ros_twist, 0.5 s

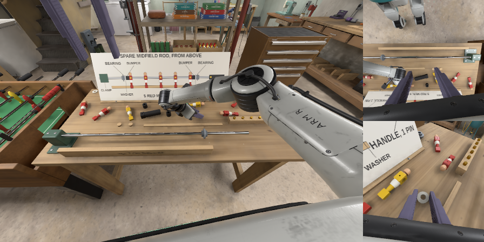R 602 -185 858, 27 -66 -70, -93 -37 0, 32. L 472 126 1239, 0 0 -100, 0 100 0, 60. Base. Head -9 49. Camera 147 -12 1343, 65 -10 -75, -16 -99 0

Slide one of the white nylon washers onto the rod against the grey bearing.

right_twist: {linear: {x: -0.022, y: -0.028, z: 0.089}, angular: {x: 0.20, y: -0.02, z: -0.03}}
right_gripper: {position: 0.000}
left_twist: {linear: {x: 0.000, y: 0.000, z: 0.000}, angular: {x: 0.00, y: 0.00, z: 0.00}}
left_gripper: {position: 0.060}
cmd_vel: {linear: {x: 0.000, y: 0.000}, angular: {z: 0.000}}
head: {pan: 0.00, tilt: 0.00}
